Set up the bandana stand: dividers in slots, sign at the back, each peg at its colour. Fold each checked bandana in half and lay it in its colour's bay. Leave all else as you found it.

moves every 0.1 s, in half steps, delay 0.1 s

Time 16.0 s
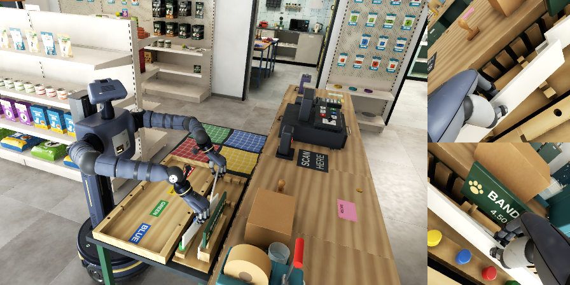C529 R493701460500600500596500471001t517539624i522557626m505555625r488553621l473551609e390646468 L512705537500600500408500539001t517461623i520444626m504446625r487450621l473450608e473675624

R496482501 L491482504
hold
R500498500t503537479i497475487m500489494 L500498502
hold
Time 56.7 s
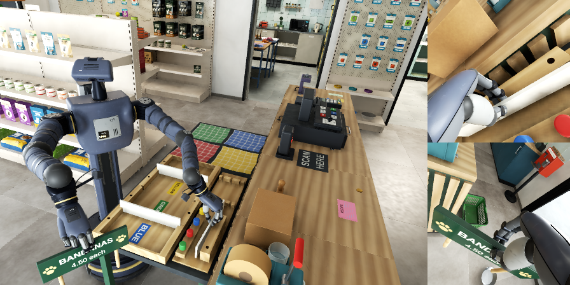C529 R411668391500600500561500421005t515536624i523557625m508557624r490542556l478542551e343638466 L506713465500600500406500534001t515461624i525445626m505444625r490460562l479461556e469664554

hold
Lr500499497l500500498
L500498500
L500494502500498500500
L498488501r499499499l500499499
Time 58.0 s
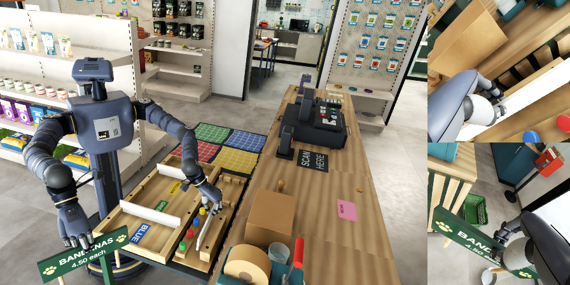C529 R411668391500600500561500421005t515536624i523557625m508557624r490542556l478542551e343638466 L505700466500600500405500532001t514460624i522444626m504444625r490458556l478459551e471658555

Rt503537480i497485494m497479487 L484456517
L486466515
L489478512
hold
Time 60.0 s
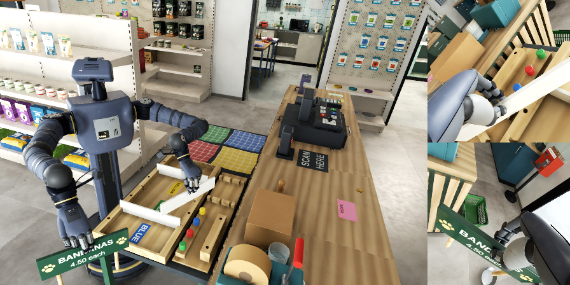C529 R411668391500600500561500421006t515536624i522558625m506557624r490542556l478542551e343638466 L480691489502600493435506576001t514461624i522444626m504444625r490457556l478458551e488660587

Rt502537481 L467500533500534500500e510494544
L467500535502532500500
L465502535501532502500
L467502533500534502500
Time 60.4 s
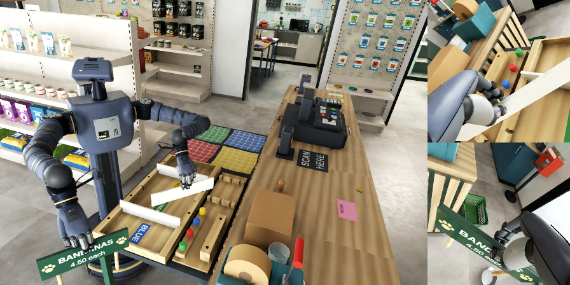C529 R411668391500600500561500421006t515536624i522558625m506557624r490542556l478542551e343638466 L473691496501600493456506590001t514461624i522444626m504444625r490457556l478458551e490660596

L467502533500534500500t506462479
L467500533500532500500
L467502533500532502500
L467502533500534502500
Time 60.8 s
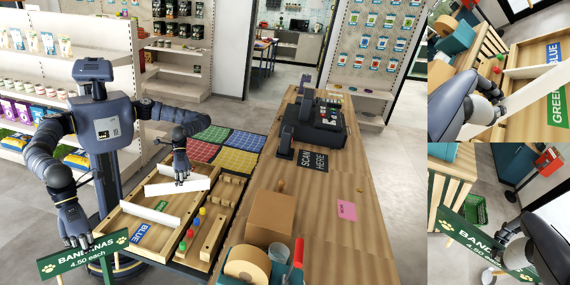C529 R411668391500600500561500421006t515536624i522558625m506557624r490542556l478542551e343638466 L466692503499600493479506598001t514461624i522444626m504444625r490457556l478458551e491660604

L467502533500534500500
L467502533500532500500
L470504532502530500500
L475510527502528500500
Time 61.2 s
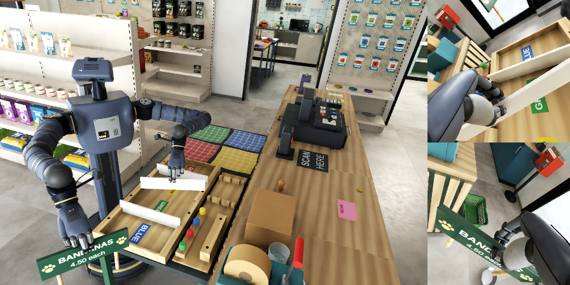C529 R411668391500600500561500421006t515536624i522558625m506557624r490542556l478542551e343638466 L459692510497600494504506600001t514461624i522444626m504444625r490457556l478458551e491660611

L479518520500526500500
L484524515500522502500
L487528513500518502500
L489528512500518500500e500500510
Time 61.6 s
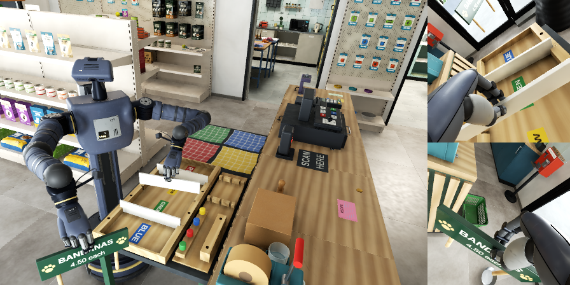C529 R411668391500600500561500421006t515536624i522558625m506557624r490542556l478542551e343638466 L454696515496600495522506597001t514461624i522444626m504444625r490457556l478458551e491661615

Rt501537481i499484493 L489526512500516500500
L492518508500512500500
L493512504500508500500
Ri497486494 L498506501
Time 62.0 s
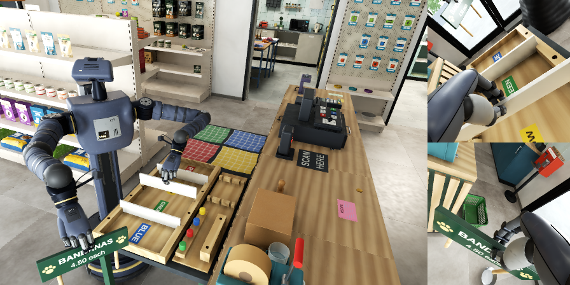C529 R411668391500600500561500421006t514536624i524557625m506557624r490542556l478542551e343638466 L452701517495600495533506594001t514461624i522444626m504444625r490457556l478458551e490662616

Lt505463479i496524488
hold
L500498502
Li494522489
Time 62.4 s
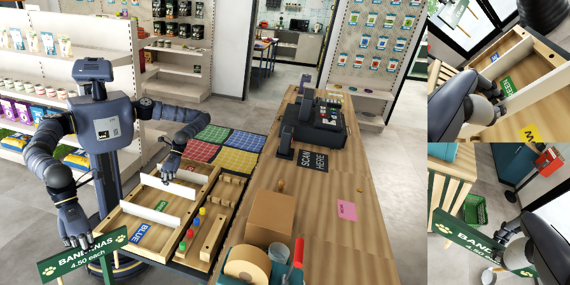C529 R411668391500600500561500421006t514536624i523557625m506557624r490542556l478542551e343638466 L451702517495600495535506594001t514461624i524445626m504444625r490457556l478458551e490662616

L500502502
L500504500500498500500
L500506500498496500500
L500506500
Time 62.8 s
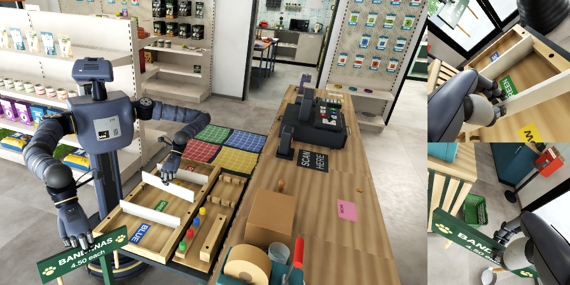C529 R411668391500600500561500421006t514536624i523557625m506557624r490542556l478542551e343638466 L451703517495600495534506594001t513461624i526446625m504444625r490457556l478458551e490662617

Rt503537480 L500506502498498500500t507462479m500520488
L501506502
L500508502500498500500
L500508500
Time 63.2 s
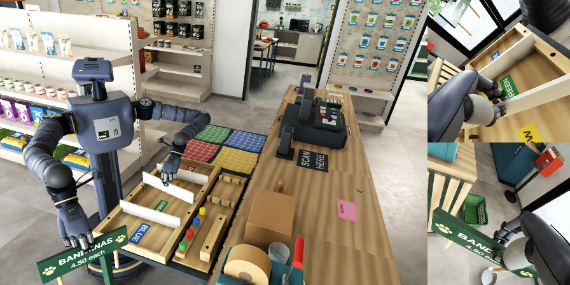C529 R411668391500600500561500421006t514536624i523557625m506557624r490542556l478542551e343638466 L452704517496600494533507594001t513461624i526447625m507443626r490457556l478458551e490663618

L500508500t508462479
L500508500
hold
hold
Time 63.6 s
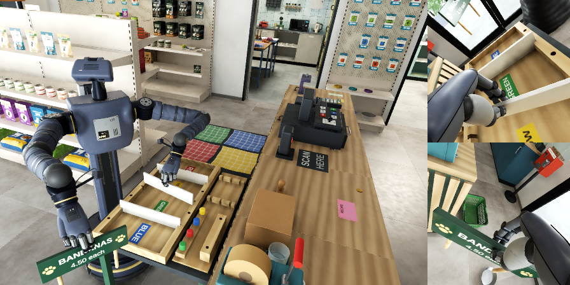C529 R411668391500600500561500421006t514536624i523557625m506557624r490542556l478542551e343638466 L451705517496600493532508594001t513461624i526447625m507443625r490457556l478458551e490663618

Rt504537481 Lt509462479
L500504502
L500500502
L500496500
L500494500500494500500t510462479i492521489
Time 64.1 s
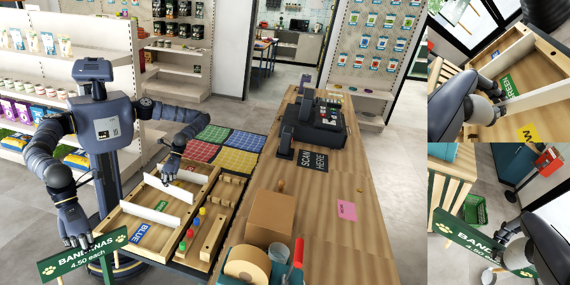C529 R411668391500600500561500421006t514536624i523557625m506557624r490542556l478542551e343638466 L452705517496600494532507594001t513461624i526447625m507443626r490457556l478458551e490663618

L500494500500488500500
L500496500500486500500
L500498500500486500500
L500498500500484502500
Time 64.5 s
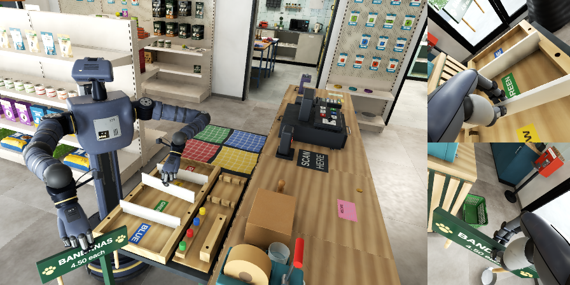C529 R411668391500600500561500421006t514536624i523557625m506557624r490542556l478542551e343638466 L452704517496600494526507596001t514461624i525447625m507443625r490457556l478458551e490663618

L500498500500484502500t511461479
L498500500498488500500
L498500500498492500500
L500500500500494500500
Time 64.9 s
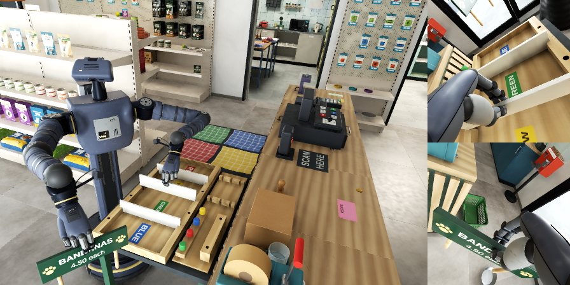C529 R411668391500600500561500421006t514536624i523557625m506557624r490542556l478542551e343638466 L452704517496600493515508599001t514461624i525447625m507443625r490457556l478458551e490663618

hold
hold
L500498500500502500500t510464480i494521489m498519489
Rt505537480m498478486 L498498500500504498500t510469485i494518491m498516491
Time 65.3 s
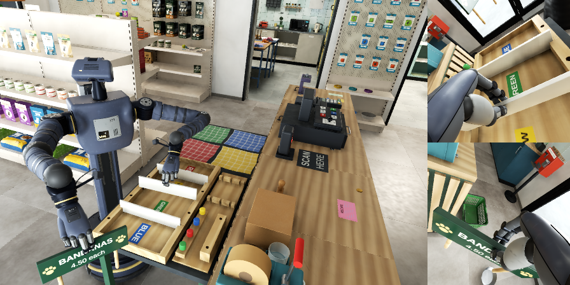C529 R411668391500600500561500421006t514536624i523557625m506557624r490542556l478542551e343638466 L452704517496600493512508599001t514461624i525446626m507444625r490457556l478458551e490664618

L498498501502504499500t510472487i495516492m499515492
L500498502502504499500t508475489i495516493m500512494
L500498500502506499500t507476490i494515493
L500498500500506498500t504478491i499515494m497509495
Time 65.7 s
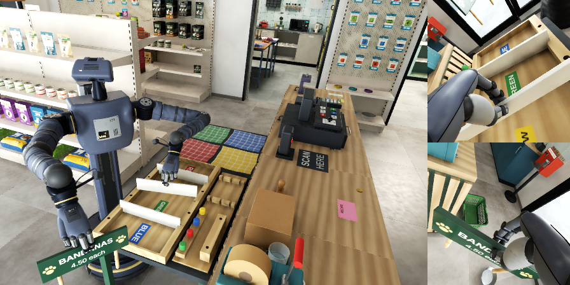C529 R411668391500600500561500421006t515536624i523557625m507557624r490542556l478542551e343638466 L452704517497600494515506599002t519462625i522445626m508446625r490457556l478458551e490663617

L500498500500506498500t501479492m498506497
L500498500502504499500t500479492i497514494
L500498500502504499500t499480492m500505498
hold
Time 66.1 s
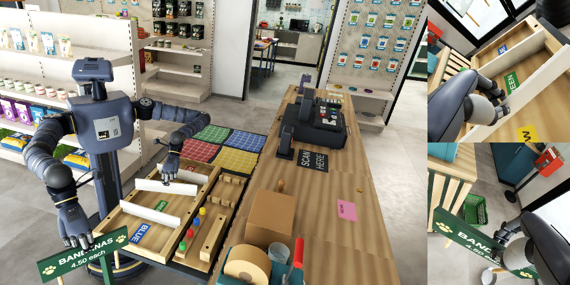C529 R411668391500600500561500421006t515536624i523557625m507557624r490542556l478542551e343638466 L452704517498600495519505598002t520463625i524445626m506447624r490457556l478458551e490663616

L500500502500502500500t500480493i498513495m500504498
Lt499481493
Li499512495
hold
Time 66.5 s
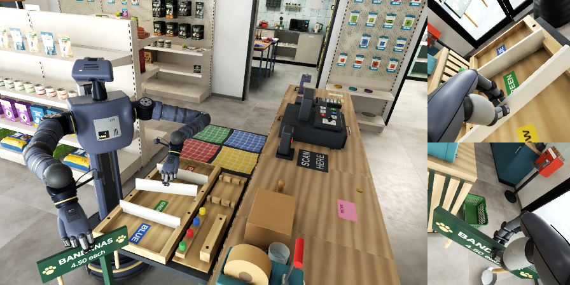C529 R411668391500600500561500421006t515536624i523557625m507557624r490542556l478542551e343638466 L452704517498600496521505598002t519463625i523445626m506446625r490457556l478458551e490663616

hold
L500496500
L500494500t498481493
L498492500
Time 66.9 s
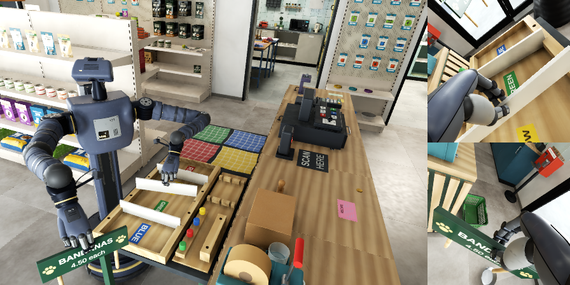C529 R411668391500600500561500421006t515536624i523557625m507557624r490542556l478542551e343638466 L452704517498600496521505598002t519463625i524445626m506446625r490457556l478458551e490663616

L498490500
L500490500500504500500
L500494500500506500500t498481493i497511496
L500498500500510498500
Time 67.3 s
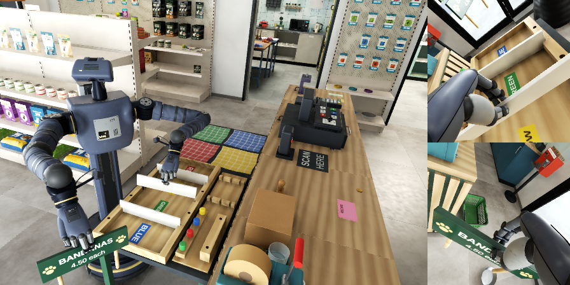C529 R411668391500600500561500421006t515536624i523557625m507557624r490542556l478542551e343638466 L452702517498600496522505597003t518463625i524445626m506445625r490457556l478458551e490662616

L500500500499514498500
L500500498500514498500
L502502499500514498500
L502502499501516496500t497481493
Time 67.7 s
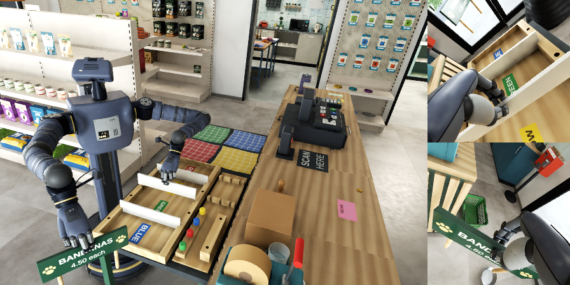C529 R411668391500600500561500421006t515536624i523557625m507557624r490542556l478542551e343638466 L452702517499600496530504595003t517463625i524445626m506445625r490457556l478458551e490662615

L500502500501516496500
L498502500499514498500
L500502500499514498500
L502502500500512498500
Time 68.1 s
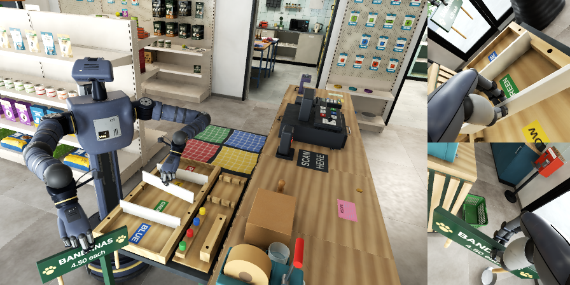C529 R411668391500600500561500421006t515536624i523557625m507557624r490542556l478542551e343638466 L452703516501600496541503591003t516463625i524446626m507444625r490457556l478458551e490663614

L502500500500508498500
Li498509497m499508497
Rt505537481m498478486
hold
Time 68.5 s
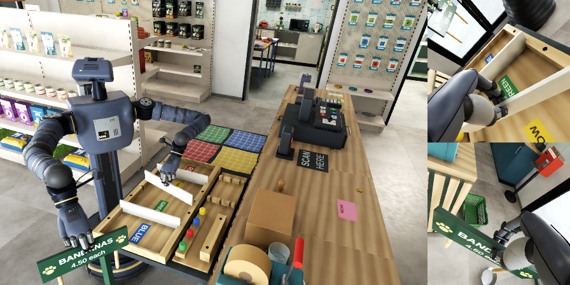C529 R411668391500600500561500421006t515536624i523557625m507557624r490542556l478542551e343638466 L452703516502600496547503588003t515463625i524446626m506444626r490457556l478458551e490663613

hold
L500500500500498502500
L500500500497496503500
L500500502497494503500
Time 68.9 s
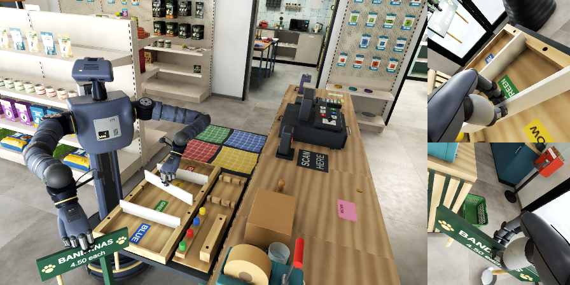C529 R411668391500600500561500421006t515536624i523557625m506556624r490542556l478542551e343638466 L452703516502600496546503589003t515463625i524446626m506444626r490457556l478458551e490663614

L500500502495494503500
L500500502496494501500
L500500502498492501500
L500500502500490502500
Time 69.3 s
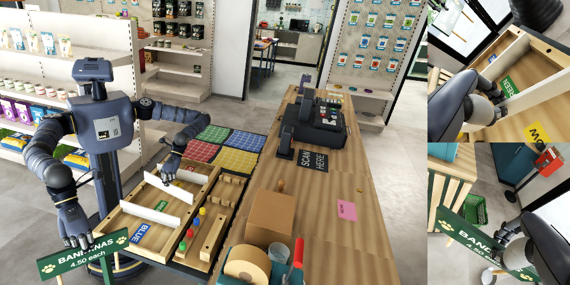C529 R411668391500600500561500421006t515536624i523557625m506556624r490542556l478542551e343638466 L452703516500600493542506591003t515463625i524446626m506444626r490457556l478458551e490663616

L500500502500488500500
L500498500500488500500
L500498500500490500500
L500498500500490500500
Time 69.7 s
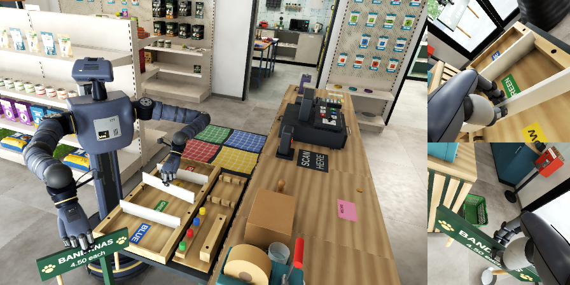C529 R411668391500600500561500421006t515536624i523557625m506556624r490542556l478542551e343638466 L452704516500600493534507594003t515463625i524446626m506444626r490457556l478458551e490663617

L500500502500488500500
L500500502500488500500
L500500502500490500500
L500498500500490500500e500496498
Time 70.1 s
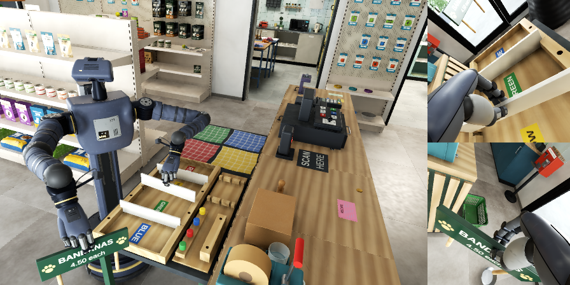C529 R411668391500600500561500421006t515536624i523557625m506556624r490542556l478542551e343638466 L452704517500600493527507596003t515463625i524446626m506444626r490457556l478458551e490663617

L500498500500488500500e500496498
L500498502500490500500
L498500501500492500500
hold
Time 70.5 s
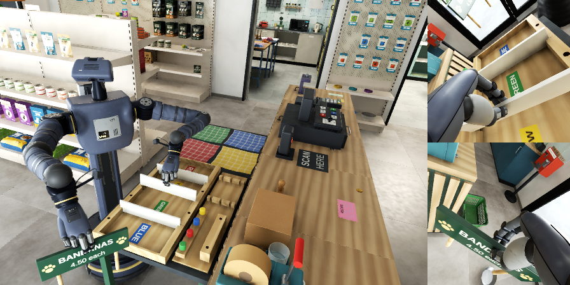C529 R411668391500600500561500421006t515536624i523557625m506556624r490542556l478542551e343638466 L452704517501600493519507598003t514463625i524446626m506443626r490457556l478458551e490663617

Lt501481493m500509495
hold
hold
L500500502
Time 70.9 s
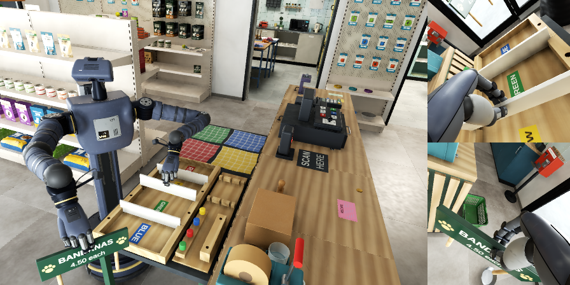C529 R411668391500600500561500421006t515536624i523557625m506556624r490542556l478542551e343638466 L452704517501600493517507598003t514463625i524446626m507443626r490457556l478458551e490663617

L500502502
L500504502
L500506502
L500506502
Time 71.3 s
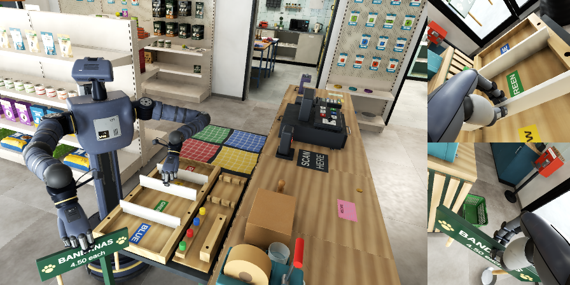C529 R411668391500600500561500421006t515536624i523557625m506556624r490542556l478542551e343638466 L452704517501600493517507598003t514463625i524446626m507444625r490457556l478458551e490663617

L500506502498502500500
L500506502
Rt504537480i497485493m499479487 L500508502500500498500
L498508501500500498500
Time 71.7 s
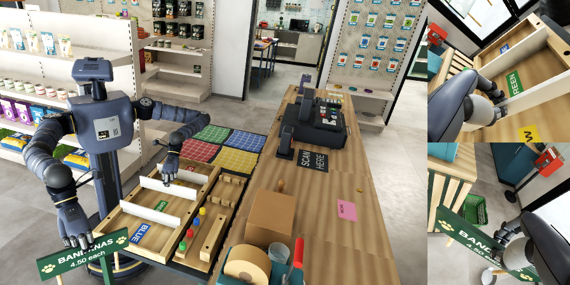C529 R411668391500600500561500421006t515536624i523557625m506556624r490542556l478542551e343638466 L452705517501600492518508598003t514463625i524446626m507444625r490457556l478458551e490664618

L498510501500500498500
L500512502500500498500
L500512502500502498500t503481493i498508496
hold
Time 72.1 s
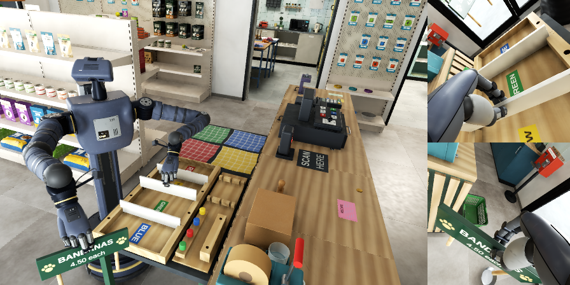C529 R411668391500600500561500421006t515536624i522558625m506556624r490542556l478542551e343638466 L452705517503600491518508598003t514462625i524446626m507444625r490457556l478458551e490664617

hold
hold
L500508502500502500500
Rt503537481i498484493 L500506502500506498500
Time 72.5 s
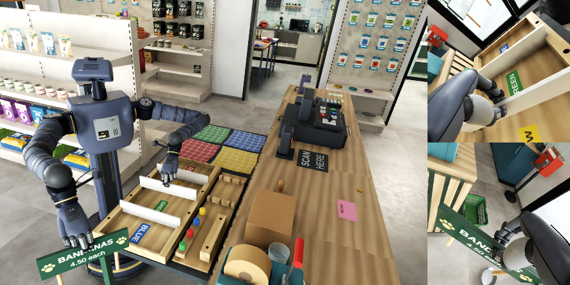C529 R411668391500600500561500421006t515536624i522558625m506556624r490542556l478542551e343638466 L452705517504599491519509598003t514462625i523446625m507443625r490457556l478458551e490664617

L500504502500508498500
L500502502498510500500
L498502501498508500500
L498500501499506498500
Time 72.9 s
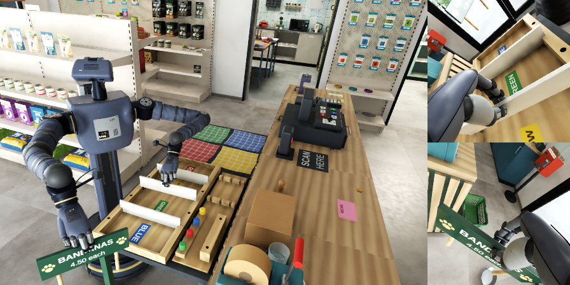C529 R411668391500600500561500421006t515536624i522558625m506556624r490542556l478542551e343638466 L452705517504599490524509597003t514462625i523445625m507444625r490457556l478458551e490664618

L496498499500504498500
hold
L496498499498502500500
hold
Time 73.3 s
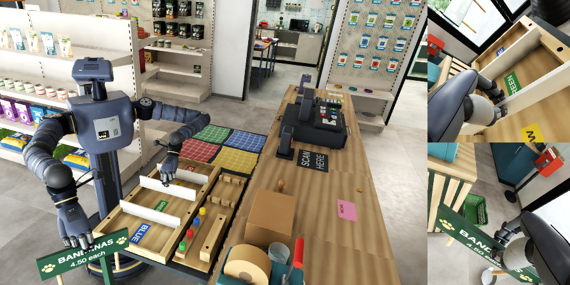C529 R411668391500600500561500421006t515536624i522558625m506556624r490542556l478542551e343638466 L452705517505599489527509596003t514462625i523445626m507444625r490457556l478458551e490664618

L498498500
hold
L500498500t504481493i499509497
hold
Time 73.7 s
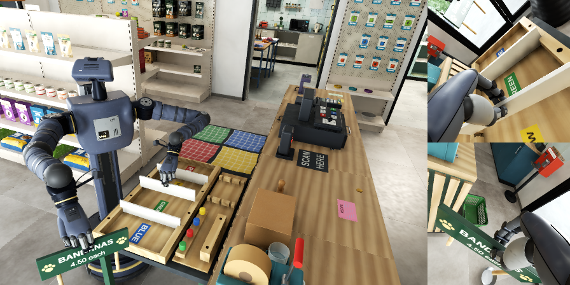C529 R411668391500600500561500421006t515536624i522558625m506556624r490542556l478542551e343638466 L451705516505599488528510596003t514462625i523445626m507444625r490457556l478458551e490664618

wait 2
L500500500500500498500
hold
L500502502500500498500
Rt502537481 L500502502500500498500
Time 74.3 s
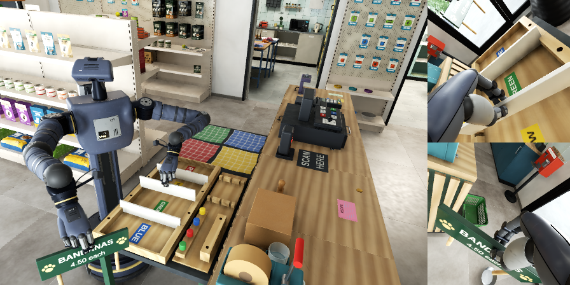C529 R411668391500600500561500421006t515536624i522558625m506556624r490542556l478542551e343638466 L451705516506599489528509596003t515462625i525445626m507444625r490457556l478458551e490664617

L500502502501500496500
L500502502
L500502502500500498500
hold
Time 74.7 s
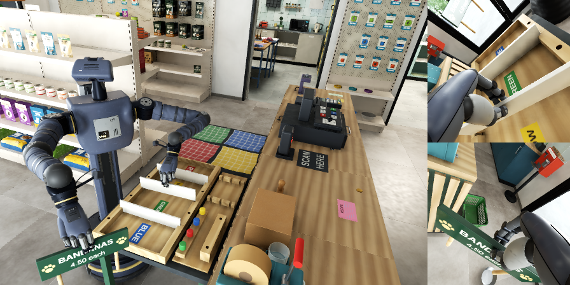C529 R411668391500600500561500421006t515536624i522557625m506556624r490542556l478542551e343638466 L452706517508599489528508596003t515462625i525445626m507444625r490457556l478458551e490664617

L500500502500500498500
hold
L500498500
hold
